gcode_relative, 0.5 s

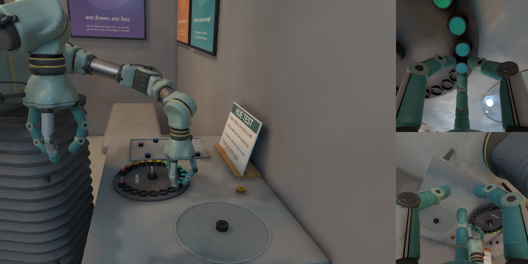R 361 -321 254, 0 0 -100, -30 95 0, 39, tips 0 -28 147, 24 14 147, -24 14 147. L 558 -10 32, 0 0 -100, 95 30 0, 20, tips 0 18 146, 16 -9 146, -15 -8 146. Base. Camera 676 -838 491, -7 94 -33, 99 9 5

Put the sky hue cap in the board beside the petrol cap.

T1 G91 G1 X0.0 Y0.0 Z0.0 A0.0 B0.0 C0.0 S39.6
T2 G91 G1 X-26.1 Y61.6 Z23.6 A0.0 B0.0 C0.0 S26.7
T2 M100 (thumb) 0.0 1.6 0.0
T2 M100 (index) 0.9 -1.0 0.1
T2 M100 (middle) -1.9 -1.7 -0.1
